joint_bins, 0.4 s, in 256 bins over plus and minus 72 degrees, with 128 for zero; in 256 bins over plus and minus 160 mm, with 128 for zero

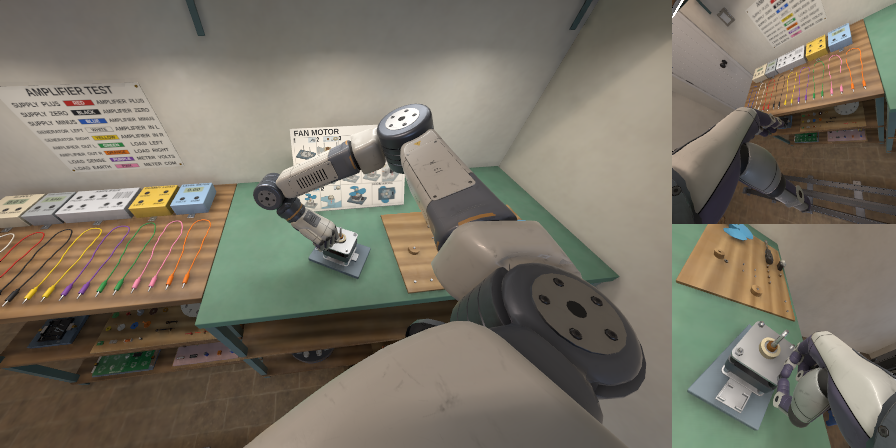R joints 94 33 -118 89 105 -105 -160, 465 -263 86, -4 -9 -99, -83 -55 9, 0, tips 17 36 106, 19 51 106, 7 45 64, -10 42 57, -22 42 52. L joints 93 96 -54 126 94 -90 31, 381 401 386, 0 0 -100, -100 0 0, 96, tips 15 12 123, 21 -106 124, 4 -106 125, -13 -107 122, -28 -104 102. Torso joints 698. Base. Camera 115 -46 610, 55 -40 -73, -59 -81 0

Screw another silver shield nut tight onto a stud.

122 142 137 113 161 144 179 1 128 128 128 128 128 128 128 128 128 128 128 128 128 128 128 128 129 128 128 128 129 128 255 128 128 128 128 128 128 128 128 128 128 128 128 128 128 128 130 128 128 128
